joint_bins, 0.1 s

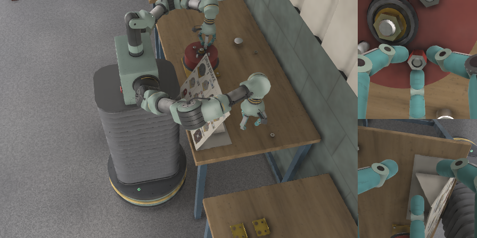R joints 153 53 -145 90 -94 112 5, 443 -429 323, 1 1 -100, -93 36 0, 50, tips 0 -33 147, 28 16 147, -28 17 146. L joints 85 56 -75 106 -126 125 138, 450 289 146, -9 -10 -99, -64 77 -2, 24, tips 0 21 147, 18 -10 146, -17 -10 146. Torso joints 336. Base. Camera -30 -1243 1518, 12 59 -80, 98 -20 0

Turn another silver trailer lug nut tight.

128 128 128 128 128 128 128 90 128 128 128 128 128 128 128 128 128 128 128 127 128 128 128 126 29 128 126 128 127 129 128 130 129 128 128 128 128 128
